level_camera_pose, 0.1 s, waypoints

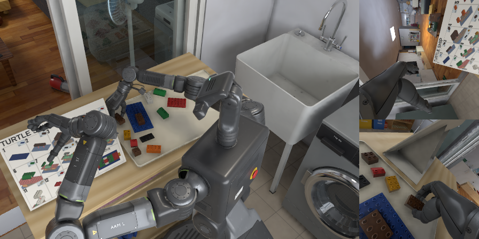R -246 1157 1132, 0 100 0, -71 0 -71, 27, tips 16 25 124, 24 67 125, 7 66 125, -10 40 61, -21 40 55. L -373 789 655, -71 63 -33, 52 15 -84, 96, tips 15 12 123, 21 -106 124, 4 -106 125, -13 -107 122, -28 -104 102. Base. Camera 1201, 3 72 70, 100 -4 0
R439789533500600500429500429027t500500500i500500500m500500500r500500500l500500500 L407697414429563467552515416096t500500500i500500500m500500500r500500500l500500500 B500500500

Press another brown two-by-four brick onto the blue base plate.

R451782546500600500414500450012t501516496i499493498m500491497r500501497l500500498
